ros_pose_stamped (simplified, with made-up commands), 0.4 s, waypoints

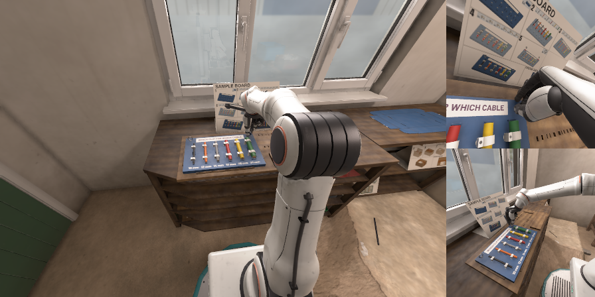R 712 -85 65, 0 1 -100, 89 -47 -1, 2, tips 20 58 176, 30 85 178, 7 77 176, -14 57 94, -30 56 85. Base. Head -7 42. Camera 24 146 578, 74 -9 -67, -12 -99 0
pose: {position: {x: 0.7116, y: -0.0852, z: 0.0645}, orientation: {x: -0.856, y: -0.517, z: -0.001, w: 0.004}}
gripper: {position: 0.0015}
thumb: {thumb_x: 0.0202, thumb_y: 0.0579, thumb_z: 0.1761}
index: {index_x: 0.0298, index_y: 0.0846, index_z: 0.1779}
middle: {middle_x: 0.0066, middle_y: 0.0768, middle_z: 0.1761}
ring: {ring_x: -0.0138, ring_y: 0.0568, ring_z: 0.0941}
little: {little_x: -0.0303, little_y: 0.0555, little_z: 0.0847}
base: {forward: 0.0000, left: 0.0000, turn_left: 0.000}
head: {pan: -0.122, tilt: 0.733}

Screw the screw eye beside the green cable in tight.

pose: {position: {x: 0.7150, y: -0.0894, z: 0.0647}, orientation: {x: -0.969, y: -0.246, z: 0.003, w: -0.004}}
gripper: {position: 0.0000}
thumb: {thumb_x: 0.0222, thumb_y: 0.0660, thumb_z: 0.1738}
index: {index_x: 0.0304, index_y: 0.0846, index_z: 0.1779}
middle: {middle_x: 0.0068, middle_y: 0.0682, middle_z: 0.1716}
ring: {ring_x: -0.0139, ring_y: 0.0569, ring_z: 0.0941}
little: {little_x: -0.0295, little_y: 0.0555, little_z: 0.0843}
base: {forward: -0.0001, left: 0.0000, turn_left: 0.000}
head: {pan: -0.122, tilt: 0.732}
